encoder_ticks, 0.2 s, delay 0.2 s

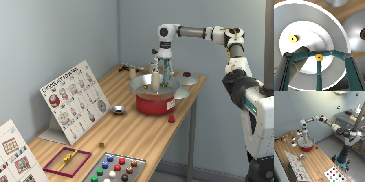R joints 66 118 -67 80 -67 90 -38, 259 -699 124, 7 14 -99, -100 -5 -8, 20, tips 0 -16 198, 13 7 198, -16 9 198. Torso joints 272. Base. Camera 829 1404 1078, -18 -89 -42, -98 20 0
2796,3389,1290,2959,1286,3068,1612,20,0,-16,198,13,7,198,-16,9,198,272,0,0,2048

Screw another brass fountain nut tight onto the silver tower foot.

2764,3469,1271,3063,1305,2928,2212,3,0,-9,196,-1,2,193,-3,0,194,272,0,0,2048
